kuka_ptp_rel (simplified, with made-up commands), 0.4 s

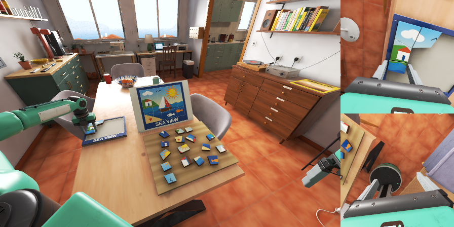R joints 101 65 -80 128 -74 103 -115, 425 -285 253, 0 0 -100, 0 -100 0, 110. L joints 92 89 -106 76 93 -76 35, 446 752 32, -1 1 -100, 74 -68 -1, 56. Torso joints 535. Base. Camera 133 38 582, 74 34 -58, 41 -91 0

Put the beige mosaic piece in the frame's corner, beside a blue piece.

L: PTP_REL {A1 1.34, A2 1.05, A3 2.10, A4 1.94, A5 -1.31, A6 -2.85, A7 0.34}
